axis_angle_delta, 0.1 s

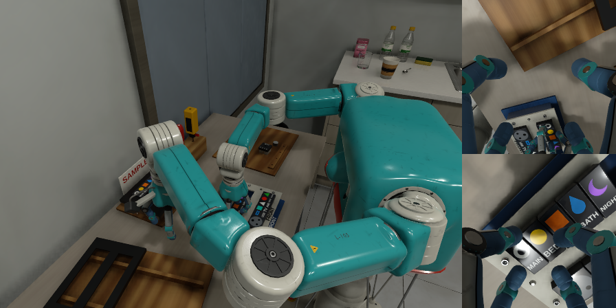R 423 63 87, 0 -9 -100, -99 16 -1, 41, tips 0 -28 123, 26 0 123, 0 26 123, -26 0 123. L 518 275 246, 0 0 -100, 96 26 0, 76, tips 0 45 123, 44 0 123, 0 -45 123, -44 0 123. Base. Camera 291 684 757, 18 -79 -59, -98 -22 0

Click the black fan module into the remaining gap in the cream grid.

right position: -0.5 -4.9 0.3; rotation: 0.03 0.08 1.00 9.0; gripper: 5.4; thumb: 0.0 -0.5 -0.1; index: 0.8 0.0 0.1; middle: 0.0 0.7 0.1; ring: -0.8 0.0 0.0
left position: 0.0 0.0 0.0; gripper: 7.6; thumb: 0.0 -0.1 0.0; index: 0.0 0.0 0.0; middle: 0.0 0.0 0.0; ring: 0.0 0.0 0.0
base: 0.0 0.0 0.0
